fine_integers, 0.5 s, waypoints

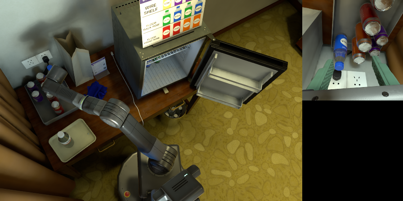R 505 588 1027, 31 31 -90, -71 70 0, 66. Base. Camera -166 204 2343, 38 -10 -92, -6 -99 9
50525,58765,102695,-10427,25007,2375,6587,0,0,0

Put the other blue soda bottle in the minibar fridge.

61066,63417,99245,-6603,25494,1721,6587,2,-7,-1
